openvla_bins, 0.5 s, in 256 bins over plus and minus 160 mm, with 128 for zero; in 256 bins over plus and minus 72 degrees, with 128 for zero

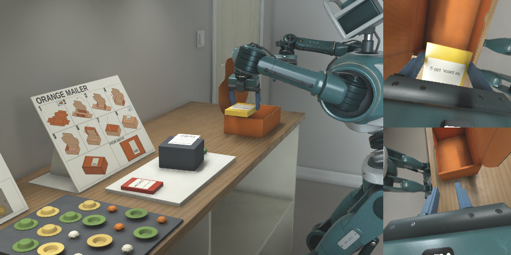R 390 -216 2153, -30 85 -43, -90 -11 42, 35. L 209 -87 1889, 11 87 49, 90 12 -42, 90. Base. Camera 548, 0 -96 -27

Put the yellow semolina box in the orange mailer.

128 128 128 128 128 128 82 164 104 212 128 128 128 185 128 128 128
